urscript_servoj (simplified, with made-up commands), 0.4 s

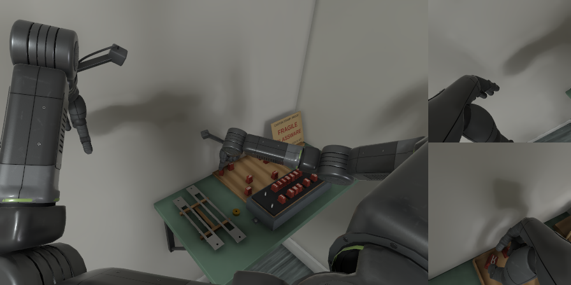R joints 48 11 -45 61 2 -76 91, 645 -171 56, 20 16 -97, 62 -78 0, 14, tips 15 27 124, 15 67 126, 6 43 74, -10 40 66, -22 39 60. L joints 75 39 -33 91 51 -104 27, 556 289 413, 0 0 -100, -100 0 0, 96, tips 15 12 123, 21 -106 124, 4 -106 125, -13 -107 122, -28 -104 102. Torso joints 351. Base. Camera 18 349 704, 66 -51 -56, -61 -79 0
right: servoj([0.8361, 0.1966, -0.7834, 1.0573, 0.0366, -1.3194, 1.5842])
right: rq_move(219)
right: set_thumb([0.015, 0.027, 0.124])
right: set_index([0.015, 0.067, 0.126])
right: set_middle([0.006, 0.043, 0.074])
right: set_ring([-0.010, 0.040, 0.066])
right: set_little([-0.022, 0.039, 0.060])
left: servoj([1.3050, 0.6888, -0.5836, 1.5916, 0.8919, -1.8090, 0.4691])
left: rq_move(0)
left: set_thumb([0.015, 0.012, 0.123])
left: set_index([0.021, -0.106, 0.124])
left: set_middle([0.004, -0.106, 0.125])
left: set_ring([-0.013, -0.107, 0.122])
left: set_little([-0.028, -0.104, 0.102])
set_torso([0.351])
set_base([0.000, 0.000, 0.0000])

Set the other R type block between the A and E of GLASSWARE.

right: servoj([0.8328, 0.1947, -0.7853, 1.0480, 0.0287, -1.3079, 1.5917])
right: rq_move(218)
right: set_thumb([0.016, 0.027, 0.124])
right: set_index([0.015, 0.067, 0.125])
right: set_little([-0.021, 0.039, 0.059])
left: servoj([1.3050, 0.6882, -0.5838, 1.5900, 0.8917, -1.8084, 0.4685])
set_base([0.000, 0.000, 0.0002])
